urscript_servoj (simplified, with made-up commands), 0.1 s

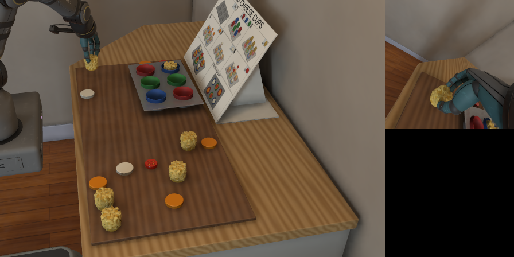R joints 34 24 79 127 -26 16 -6, 338 296 85, 0 0 -100, 41 91 0, 35, tips 13 15 104, 18 63 105, 4 63 105. Torso joints 532. Base. Camera 286 -1123 788, 22 79 -57, 97 -25 3
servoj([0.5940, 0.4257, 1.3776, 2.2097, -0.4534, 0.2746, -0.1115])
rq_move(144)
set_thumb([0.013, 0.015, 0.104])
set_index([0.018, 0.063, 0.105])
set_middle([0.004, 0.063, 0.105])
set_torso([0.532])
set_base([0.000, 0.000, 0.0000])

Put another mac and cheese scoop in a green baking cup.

servoj([0.6880, 0.5193, 1.3937, 2.0858, -0.4626, 0.4034, -0.2048])
rq_move(191)
set_thumb([0.013, 0.022, 0.104])
set_index([0.018, 0.058, 0.104])
set_middle([0.004, 0.062, 0.105])
set_base([0.000, 0.000, 0.0002])
